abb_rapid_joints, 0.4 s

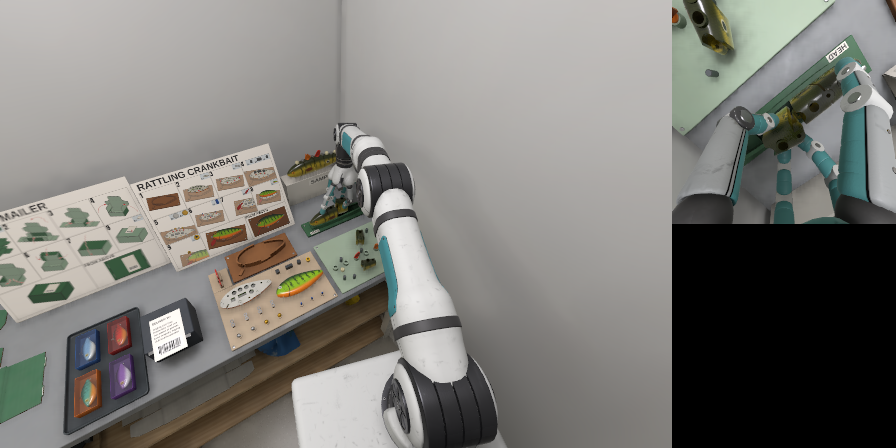R joints 5 69 43 5 79 -19, 746 -38 62, -19 10 -98, 96 23 -16, 27, tips 0 -23 146, 89 -29 145, 12 17 147, -12 17 146, -89 -29 145. Torso joints 699. Base. Camera 19 167 814, 63 -16 -76, -25 -97 0
MoveAbsJ [5.0,69.2,42.9,4.9,79.0,-19.0], vmax, fine, tool0;
g_MoveTo 27.0;
Set_thumb [0.0,-23.1,146.5];
Set_index [89.5,-29.1,144.9];
Set_middle [12.5,16.6,146.6];
Set_ring [-11.9,16.9,145.8];
Set_little [-88.9,-29.1,145.4];
Set_torso [698.5];
Set_base [0.0,0.0,0.0];

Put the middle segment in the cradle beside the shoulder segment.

MoveAbsJ [5.5,63.1,54.8,7.5,68.3,-21.7], vmax, fine, tool0;
g_MoveTo 12.1;
Set_thumb [0.0,-9.0,139.3];
Set_index [89.9,-28.8,145.2];
Set_middle [10.5,4.5,141.5];
Set_ring [-10.7,7.0,141.8];
Set_little [-89.1,-29.0,145.0];
Set_base [-0.1,0.1,0.0];
